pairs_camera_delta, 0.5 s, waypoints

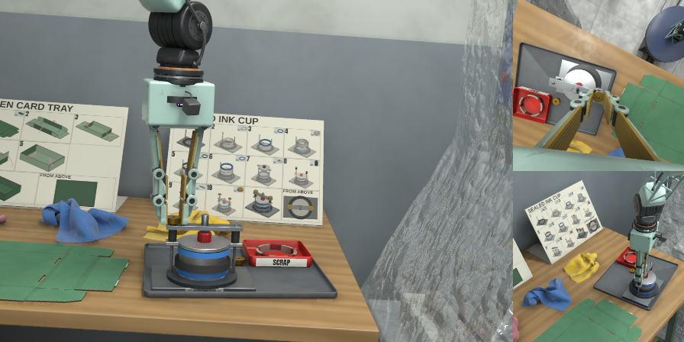R -155 73 1229, -6 98 19, -95 0 -31, 26. Camera 451, 7 -98 -18

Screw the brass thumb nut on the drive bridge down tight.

position x=+0 y=+0 z=+0 rotation rx=-2.9 ry=+45.7 rz=+8.7 grip=-12
